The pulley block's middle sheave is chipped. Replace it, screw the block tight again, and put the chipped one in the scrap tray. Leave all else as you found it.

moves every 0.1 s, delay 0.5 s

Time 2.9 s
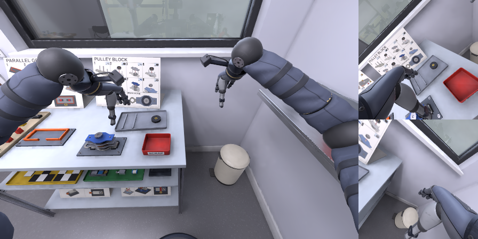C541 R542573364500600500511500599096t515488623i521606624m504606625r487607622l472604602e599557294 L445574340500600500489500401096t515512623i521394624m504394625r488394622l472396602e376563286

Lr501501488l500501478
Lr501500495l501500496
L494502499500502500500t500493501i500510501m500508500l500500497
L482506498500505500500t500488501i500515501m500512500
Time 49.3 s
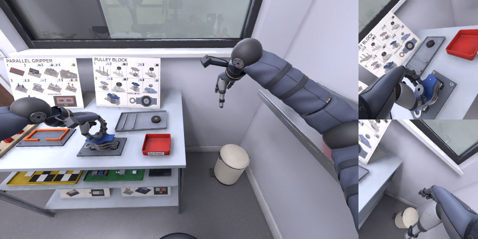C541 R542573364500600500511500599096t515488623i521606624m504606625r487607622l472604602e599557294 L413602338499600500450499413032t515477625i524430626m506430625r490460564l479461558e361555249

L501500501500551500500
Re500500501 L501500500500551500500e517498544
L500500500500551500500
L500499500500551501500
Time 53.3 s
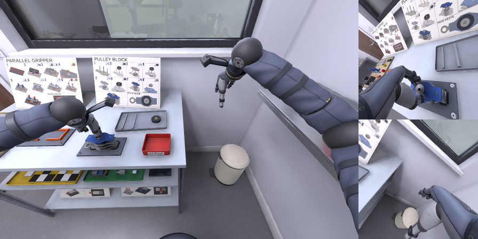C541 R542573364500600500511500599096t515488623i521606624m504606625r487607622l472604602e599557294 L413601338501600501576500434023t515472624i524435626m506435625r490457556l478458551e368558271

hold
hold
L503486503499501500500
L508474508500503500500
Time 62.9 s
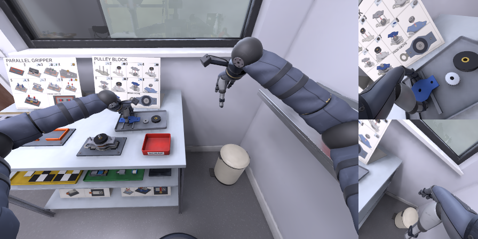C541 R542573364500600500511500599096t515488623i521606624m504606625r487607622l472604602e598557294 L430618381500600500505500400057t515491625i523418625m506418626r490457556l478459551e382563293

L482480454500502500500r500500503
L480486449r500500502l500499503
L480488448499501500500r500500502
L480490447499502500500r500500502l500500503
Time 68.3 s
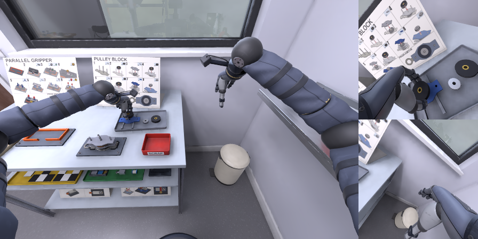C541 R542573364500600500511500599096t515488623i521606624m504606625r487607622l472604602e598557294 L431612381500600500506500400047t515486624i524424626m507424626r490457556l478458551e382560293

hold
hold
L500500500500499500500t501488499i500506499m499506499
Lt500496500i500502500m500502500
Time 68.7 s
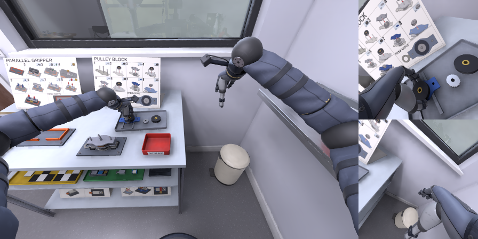C541 R542573364500600500511500599096t515488623i521606624m504606625r487607622l472604602e598557294 L430615381500600500506500400047t515486624i524424626m507424625r490457556l478458551e382561293

L501499500t500501500i500499500m500499500
L500496500500501500500t500502500i500498500m500498500
L500482500t500503500i500496500m500496500
L499468497t500504500i500496500m500496500
L495463484t500510500i500487500m500487500r500502504l501502503
L489465470499501500500i500487500m500487500r500501503l500501503
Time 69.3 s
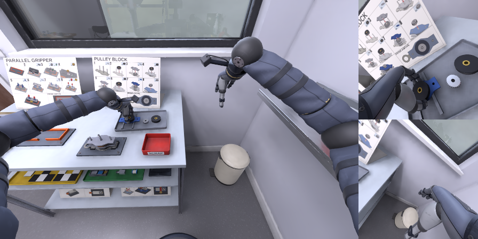C541 R542573364500600500511500599096t515488623i521606624m504606625r487607622l472604602e598557294 L430615381500600500507500400049t515487625i524424626m506424626r490457556l478458551e382561293

L483474459499502500500r500502507l501502506
L481483451500502500500r500500504l500501503e474493458
L480488448500502500500r500501503l501502504e474494453
L480489448499502500500r500500502l501501503
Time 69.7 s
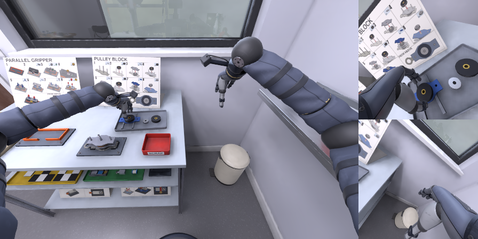C541 R542573364500600500511500599096t515488623i521606624m504606625r487607622l472604602e598557294 L430606380500600501506501400057t515491625i524419626m506419626r490457556l478458551e380557290

L480492448499502500500r500500502
L481497451499502500500r500500502
L487511465r500500502l500500501
L493521482
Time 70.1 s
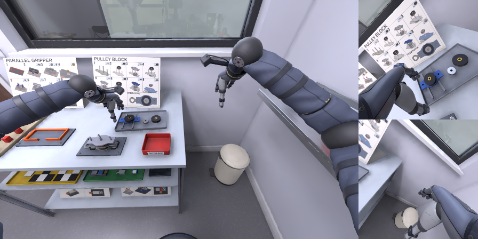C541 R542573364500600500511500599096t515488623i521606624m504606625r487607622l472604602e598557294 L423596361500600501504501400077t515499625i524407626m507407626r490459562l478460556e369554273

L498517494r500501501
L500507499
hold
hold
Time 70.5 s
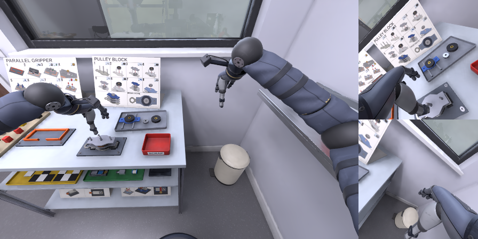C541 R542573364500600500511500599096t515488623i521606624m504606625r487607622l472604602e598558294 L414594341500600501502501400077t515499625i524407626m507407626r490459564l479461559e362555254

hold
hold
L499513500t500496500i500504500m500504500
L499525500
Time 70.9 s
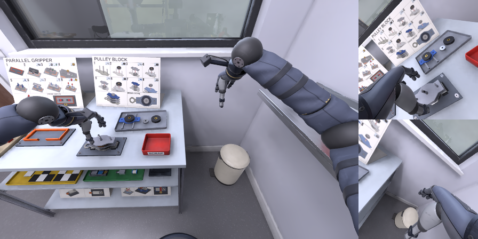C541 R542573364500600500511500599096t515488623i521606624m504606625r487607622l472604602e598557294 L413599338500600500501500400077t515499625i524407626m507407626r490460566l479461559e361556251

L500526499m500504500
L500519499t500496500i500504500m500505500
L500511500m500505500
L500506500t500496500i500504500m500505500
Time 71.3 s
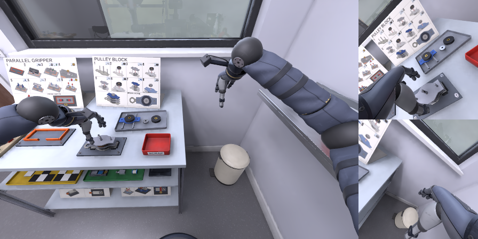C541 R542573364500600500511500599096t515488623i521606624m504606625r487607622l472604602e598557294 L413600338500600500501500400077t515499625i524407626m507407626r490460566l479461559e361556251

Lt500497500i500504500m500505500
Lt500496500i500504500m500506500
Li500504500m500506500
Lt500496500i500505500m500501500
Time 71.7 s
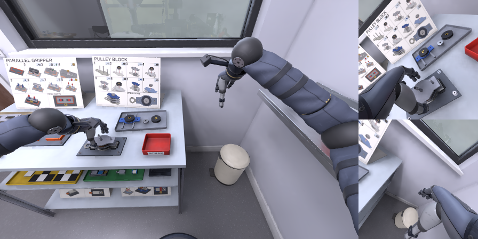C541 R542573364500600500511500599096t515488623i521606624m504606625r487607622l472604602e598557294 L413610338500600500501500400067t515494625i524413626m506413626r490460566l479461559e361556251

Lt500501500i500505500m500500499
Lt501500500i500500499m500502499
Lt501493500i499502500m500506499r500500499l500499499
Lt501486499i499506500m500508499r500500497l501500498
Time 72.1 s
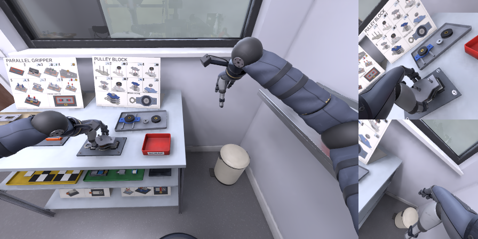C541 R542573364500600500511500599096t515488623i521606624m504606625r487607622l472604602e598558294 L413611338500600500501500400057t515490625i524417626m506419626r490460566l479461559e361556251

L500497499t501482498i499509499m500510498l501500497
L500494500r500500497l501500497
L500486500t501482498i499510499m499512498r500500497
L501479499r500500497l500500498
L501475499500501500500r500500497l500500498
L500477500i500509499m500511497r500500497l500500498
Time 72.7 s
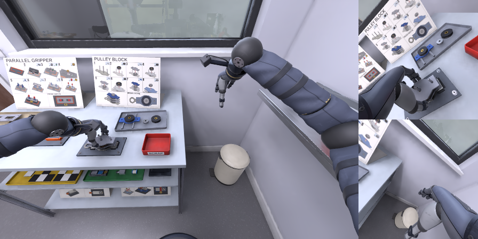C541 R542573364500600500511500599096t515488623i521606624m504606625r487607622l472604602e598558294 L413610338500600500501500400054t515488625i524420626m507420626r490460564l479461558e361556251

L500486500
L500495499r500499498l500499498
L500499500
hold
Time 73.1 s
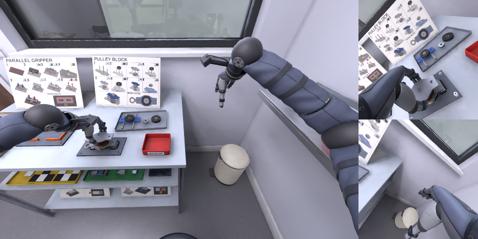C541 R542573364500600500511500599096t515488623i521606624m504606625r487607622l472604602e598558294 L413602338500600500501500400053t515488625i523420626m506421626r490460560l479461555e361556251

L501498501r499499499l500499499
L503487506
L505479514500499500500
L511487529t500481498r500499499l500499499
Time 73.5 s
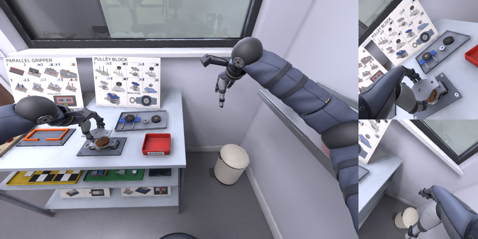C541 R542573364500600500511500599096t515488623i521606624m504606625r487607622l472604602e598558294 L413599338500600500500500400053t515489625i524421626m507421625r490459558l479460552e361556251

L517499543500498500500e514498545
L519508549e518498549
L519510550500498500500e521499547
Re501500500 L519511549e523501545
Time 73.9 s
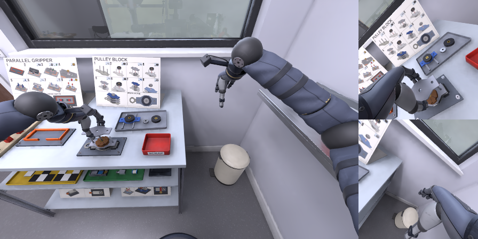C541 R542573364500600500511500599096t515488623i521606624m504606625r487607622l472604602e598558294 L414594341500600500501500400053t515489625i524421626m507421625r490459557l478459552e362555255

L519512548501498500500e526503543
L517519544e525506536
L515527537e522508528
L508531521501499501500
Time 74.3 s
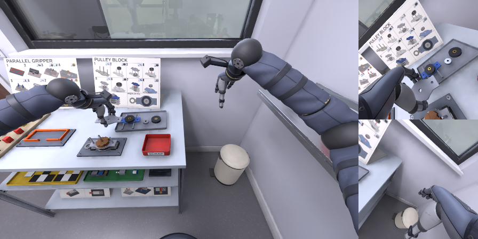C541 R542574364500600500511500599096t515488623i521606624m504606625r487607622l472604602e598558294 L422597360500600499503499400053t515489625i524421626m507421625r490458556l478458551e369556275

L502529507
L499521500
L499513499
L500506499
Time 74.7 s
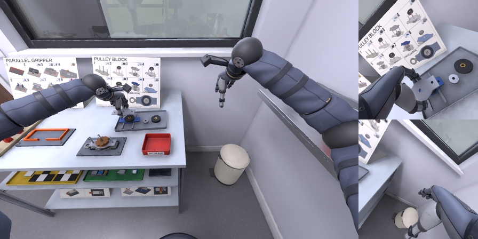C541 R542573364500600500512500599096t515488623i521606624m504606625r487607622l472604602e598557294 L430604379500600499505499400053t515489625i524421626m507421625r490458556l478458551e380557291

L500502500
hold
hold
L500500500t501486498i499506499m500507498r500499500
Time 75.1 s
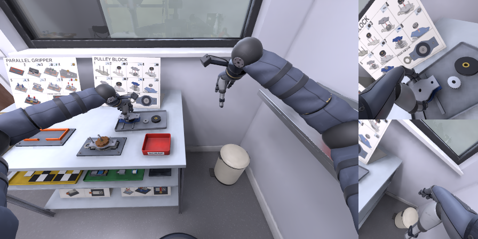C541 R542573364500600500511500599096t515488623i521606624m504606625r487607622l472604602e599557294 L431613381500600500506500400053t515489625i524421626m507421625r490458556l478458551e382560293

L500500500500499500500t500495500i500502500m500503500
L500499500t500501500i500499500m500499500r500501500
L500496500500501500500t500502500i500498500m500498500r500501500
L500483499t500503500i500496500m500497500
L499469496t500504500i500496500m500496500
L494465483t500508500i500489500m500489500r500500503l500502504
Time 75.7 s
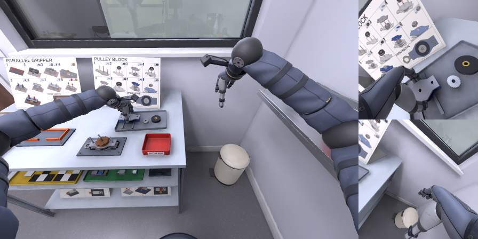C541 R542573364500600500511500599096t515488623i521606624m504606625r487607622l472604602e598557294 L430614381500600500507500400054t515490625i524421625m507421625r490457556l478458551e382561293

L488468468500501500500t500506500i500491500r500501503l500501503
Re501500500 L483477456t500503500r500501507l501502506e474490464
L480485451500502500500l501500503
L480488449499502499500l500500503
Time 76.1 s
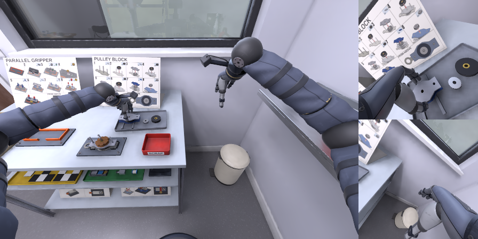C541 R542573364500600500511500599096t515488623i521606624m504606625r487607622l472604602e599557294 L430607381500600500506500400060t515493625i524417626m507418626r490458556l478458551e381559292

L481489449499502499500r500500502l500500502
L481492449499502500500r500500502
L482498452r500500502
L487511466499501500500l500500501
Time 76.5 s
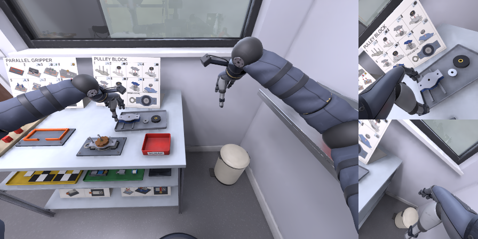C541 R542573364500600500511500599096t515488623i521606624m504606625r487607622l472604602e599557294 L423596364500600501504501400075t515498625i524409626m507408625r490459562l479460556e371555278

L493521482
L498517494
hold
Ll501501501
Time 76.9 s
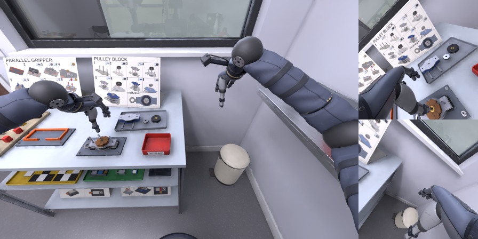C541 R542573364500600500511500599096t515488623i521606624m504606625r487607622l472604602e599557294 L415593342500600501502501400075t515498625i524408626m507408625r490459565l478460558e363555257

hold
hold
L500500500
L500507500t500497500i500504500m500505500
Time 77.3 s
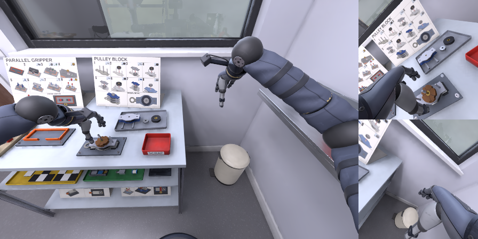C541 R542573364500600500511500599096t515488623i521606624m504606625r487607622l472604602e599557294 L413599338500600500501500400075t515498625i524408626m507408625r490459566l478460559e361556251

L500519499
L500525499t500497500i500504500
L500523500t500497500i500504500m500505500
L500518500t500497500i500504500m500505500
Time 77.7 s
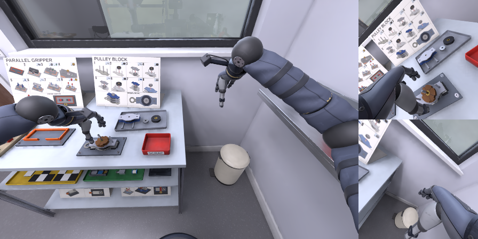C541 R542573364500600500511500599096t515488623i521606624m504606625r487607622l472604602e599557294 L413599338500600500501500400075t515498625i524408626m507408625r490459566l479461560e361556251

L500512500t500497500i500504500m500505500
L500507500t500497500i500505500m500505500
L500503500t500497500i500505500m500505500
L500501500t500496500i500505500m500505500
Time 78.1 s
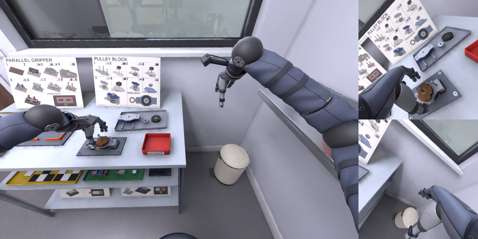C541 R542573364500600500511500599096t515488623i521606624m504606625r487607622l472604602e599557294 L413608338500600500501500400067t515495625i524413626m507414626r490459566l479461560e361556251

Li500505500m500505500
Lt500496500i500505500m500506500
L500500499t500496500i500505500m500501500
Lt500501500i500501500
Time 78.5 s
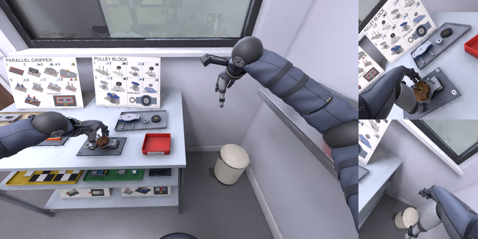C541 R542573364500600500511500599096t515488623i521606624m504606625r487607622l472604602e599557294 L413612338500600500501500400057t515492625i524419626m507420626r490459566l479461560e361556251

Lt501495500i499503500m500504499l500500499
L500499499t501490499i499505499m499507498r500500497l500500498
L500497499t501485498i499508498m499509497l501500497
L500491500r500500497
L500483500t500486498i499510499m500510498r500500497l501499497
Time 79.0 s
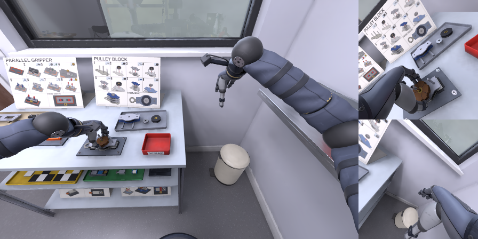C541 R542573364500600500511500599096t515488623i521606624m504606625r487607622l472604602e598557294 L413612338500600500501500400050t515488625i524423626m507423626r490459566l479461560e361556251

L500479499t500485498r500500497
L501478499l500500498
L501478499r500500497l500500498
L500478499
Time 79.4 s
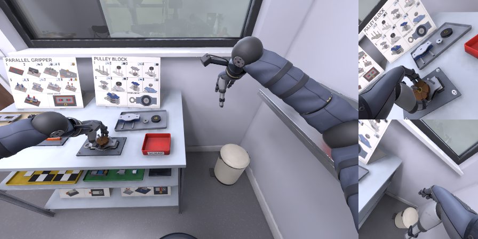C541 R542573364500600500511500599096t515488623i521606624m504606625r487607622l472604602e599557294 L413610338500600500501500400048t515487624i524424625m506424625r490460563l479461557e361556251

L500483500r500499497l500499498
L500492500
hold
Li500508498m500508498r499499499l500499499
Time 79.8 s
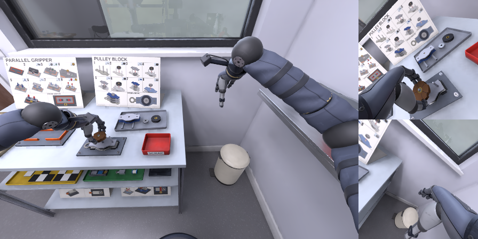C541 R542573364500600500511500599096t515488623i521606624m504606625r487607622l472604602e599557294 L413601338500600500501500400047t515487624i524424626m506425626r490460560l479461554e361556251

L500499500
L506494500500504500500
L517486500500511500500r500499499l500499499
L531487500500521500500
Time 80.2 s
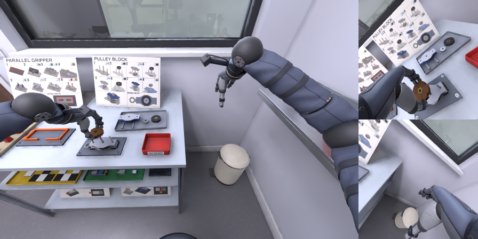C541 R542573364500600500511500599096t515488623i521606624m504606625r487607622l472604602e598557294 L413597338500600500501500400047t515487624i523425626m506425626r490459557l479460552e361555251

L545496500500530500500
L554505500500537500500e507497528
L556509500500542500500
Re501499501 L555510500500545499500e514499538
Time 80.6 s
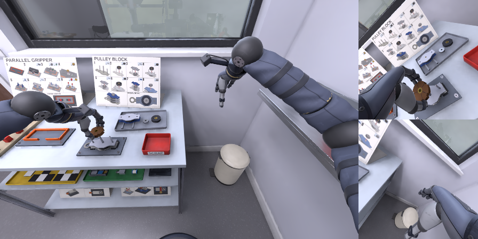C541 R542573364500600500511500599096t515488623i521606624m504606625r487607622l472604602e599557294 L417594338500600500493500400047t515487624i524425625m506425626r490458557l478459551e362555253

L555510500500546499500e519502545
L556509501500545499500e524503549
L556510500500542500500
L549518500500536500500
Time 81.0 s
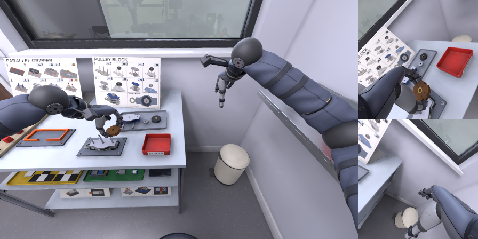C541 R542574364500600500511500599096t515488623i521606624m504606625r487607622l472604602e599557294 L438596337499600500444500417047t515487624i524425625m506425626r490457556l478458551e365556265

L538531500500529499500
L523538500500520499500
L509536499
L501528499e502508501
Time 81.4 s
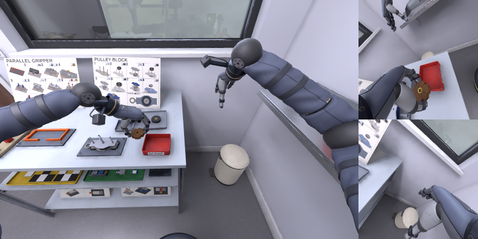C541 R542573364500600500511500599096t515488623i521606624m504606625r487607622l472604602e599557294 L462599337499600500404499470047t515487624i524425625m506425626r490457556l478458551e376557285

L499518499
L500509500
hold
hold
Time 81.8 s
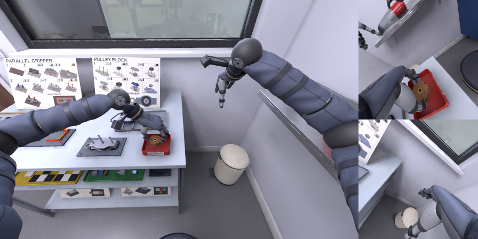C541 R542573364500600500511500599096t515488623i521606624m504606625r487607622l472604602e599557294 L473614337500600499400500501047t515487624i524425625m506425626r490457556l478458551e385564295

hold
Lt500492499i499504499m500504499
L500500500500499500500t501500500i500501500m500501500
L500499500500500500500t500501500i500498500m500498500
